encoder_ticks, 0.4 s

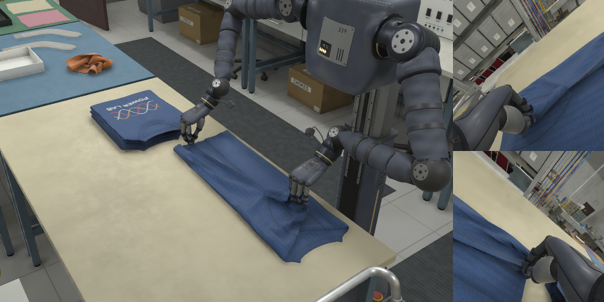R joints 3 77 -59 109 -26 -31 106, 389 -389 837, 18 0 -98, 98 0 18, 0, tips 13 41 124, 21 52 126, 5 51 127, -12 47 121, -28 49 109. L joints 26 41 -96 126 -25 -87 96, 316 105 859, 18 0 -98, -98 0 -18, 0, tips 15 -38 125, 22 -51 126, 2 -47 124, -13 -47 122, -28 -49 109. Torso joints 823. Base. Camera 1155 974 1783, -47 -70 -54, -83 56 0
2086,2925,1376,3291,1748,1690,3252,0,13,41,124,21,52,126,5,51,127,-12,47,121,-28,49,109,2342,2513,958,3480,1764,1057,3140,0,15,-38,125,22,-51,126,2,-47,124,-13,-47,122,-28,-49,109,823,0,0,2048

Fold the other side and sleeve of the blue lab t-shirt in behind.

2100,2986,1379,3362,1812,1672,3230,0,21,83,99,19,28,114,5,36,118,-12,47,121,-28,49,109,2402,2515,996,3572,1848,987,3080,0,21,-79,101,18,-25,113,5,-39,119,-13,-47,122,-28,-49,109,822,0,0,2048
